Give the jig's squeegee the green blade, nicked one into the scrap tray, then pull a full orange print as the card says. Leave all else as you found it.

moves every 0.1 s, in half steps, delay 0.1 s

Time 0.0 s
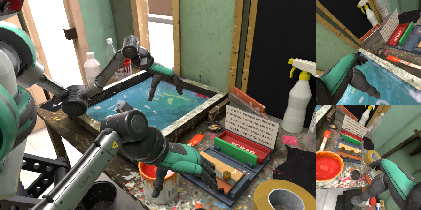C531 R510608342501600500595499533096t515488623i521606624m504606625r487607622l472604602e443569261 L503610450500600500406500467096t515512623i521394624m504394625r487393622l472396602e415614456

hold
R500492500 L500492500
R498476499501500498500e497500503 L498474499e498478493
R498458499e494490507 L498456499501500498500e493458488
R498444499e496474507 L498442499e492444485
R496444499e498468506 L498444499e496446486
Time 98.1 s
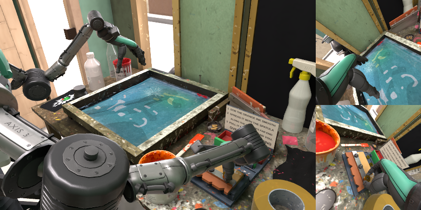C531 R543631368501600499500501600006t516533624i515563625m507545563r490543556l478542551e478558300 L470592481500600500420500441096t515512623i521394624m504394625r487393622l472396602e383594455

R501500498502404501500
R500500500502428501500
R498500499500448500500
R498500499500454500500
R498500501498458499500
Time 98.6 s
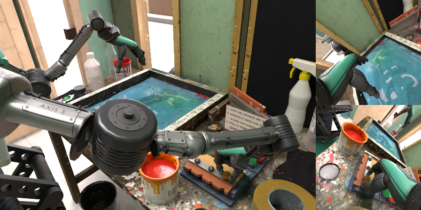C531 R543631368500600501436499577006t515532624i515563625m507545563r490543556l478542551e486561326 L470592481499600500420500441096t515512623i521394624m504394625r487393622l472396602e383594455

R498498501498472499500t501513496i503483495e501480602
hold
Rt501513496i502486495
Rt501511497i502488496
R498500499500500500500t501509498i502490497
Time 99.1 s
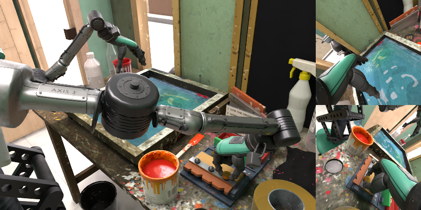C531 R542631368500600500424500565007t515531624i515562625m507545562r490543556l478542551e487558344 L470592481499600500420499441096t515512623i521394624m504394625r487393622l472396602e383594455

R498500499500498500500t501504499i501495499
R498498499500496500500t500500499i499500500
R500500500500512500500t500499500i500501500e503512447
R503500503500534500500t500499500i500502500
R506498502500550500500t500499500i500502500
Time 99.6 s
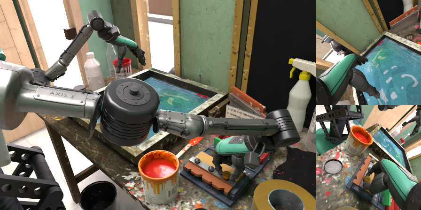C531 R542631368500600500427500569010t514529624i515563626m507545562r490543556l478542551e487558341 L470592481499600500420499441096t515512623i521394624m504394625r487393622l472396602e383594455

R508498502500556500500t500497500i500504500
R505498504500572500500t500496500i500506500m500499505r500498504l501498503
R501496502500592500500i500505499m500498507r500499503l500499503
R498492499502602501500t501498500i500502500m499499509r500498506l500499504
R497494497502602501500m499500506r500500504l500499502
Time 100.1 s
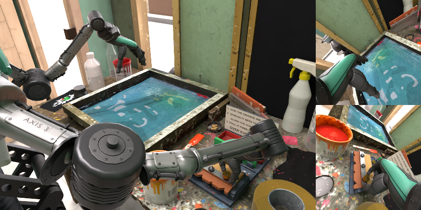C531 R544631369500600498484502599017t514525624i515570625m507543568r490542559l478541554e482562311 L470592481499600500420499441096t515512623i521394624m504394625r487393622l472396602e383594455

R499496498500596500500m499501504r500500504l500500502
R498498499500586500500t500499500r500500502l500500502
R498498499502574501500m500500502r500500502
R498500499502568501500r500500502l500500502
R500500500500568500500e499482489
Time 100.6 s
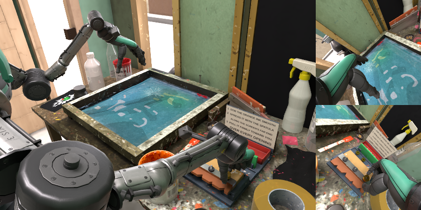C531 R543630368500600499557501582018t515524624i515570626m506543574r490541564l478540557e475555293 L470592481499600500420499441096t515512623i521394624m504394625r487393622l472396602e383594455

R502500501500568500500r500499501l501500501
R504500501500570500500r500499501
R502502501498576501500l501499501
R501500502498594499500
R501498502498608499500
